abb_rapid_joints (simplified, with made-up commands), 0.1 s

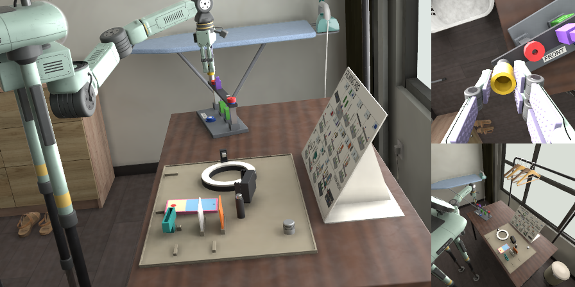R joints -51 104 84 58 82 102 38, 825 239 953, 1 0 -100, -71 -70 -1, 28. Torso joints 604. Base. Camera -131 -1684 1497, 41 83 -38, 87 -48 -11
MoveAbsJ [-51.5,104.2,83.6,57.5,81.6,102.2,37.6], v10, fine, tool0;
g_MoveTo 28.5;
Set_torso [603.7];
Set_base [0.0,0.0,0.0];

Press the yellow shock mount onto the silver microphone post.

MoveAbsJ [-51.5,104.3,83.6,57.6,81.7,102.0,37.5], v40, fine, tool0;
g_MoveTo 40.1;
Set_base [0.0,-0.1,0.0];
